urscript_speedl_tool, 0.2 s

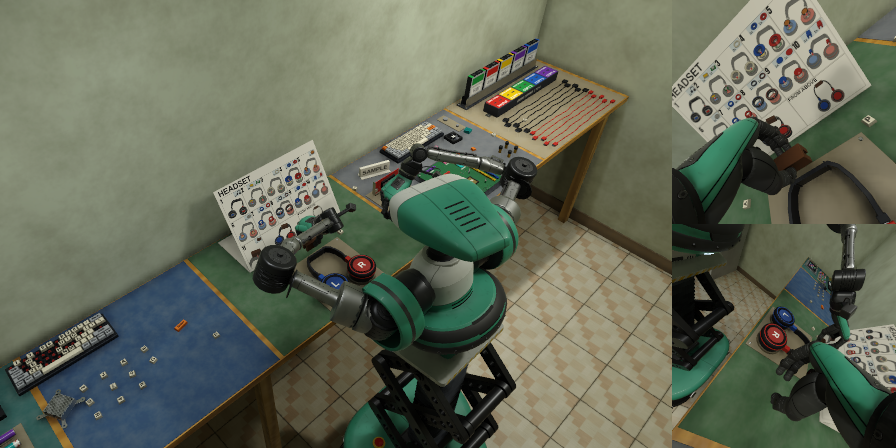R 196 1275 1365, 1 100 1, -75 1 -66, 26, tips 15 26 124, 24 68 126, 6 67 126, -10 40 66, -21 39 60. L -84 1338 1306, -5 100 7, 67 8 -74, 21, tips 15 -29 124, 23 -65 125, 6 -64 125, -10 -41 60, -21 -40 54. Base. Camera 1426, 0 70 72, 100 0 0

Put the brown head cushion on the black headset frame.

speedl(in_tool([0.000, 0.000, 0.000, 0.00, 0.00, 0.00]), a=5) # right
rq_move(184) # right
set_thumb([0.000, 0.000, 0.000]) # right
set_index([0.000, 0.000, 0.000]) # right
set_middle([0.000, 0.000, 0.000]) # right
set_ring([0.000, 0.000, 0.000]) # right
set_little([0.000, 0.000, 0.000]) # right
speedl(in_tool([-0.010, 0.005, -0.001, 0.00, 0.00, 0.00]), a=5) # left
rq_move(238) # left
set_thumb([0.000, 0.000, 0.000]) # left
set_index([0.000, 0.000, 0.000]) # left
set_middle([0.000, 0.000, 0.000]) # left
set_ring([0.000, 0.000, 0.000]) # left
set_little([0.000, 0.000, 0.000]) # left
set_base([0.000, 0.000, 0.00])
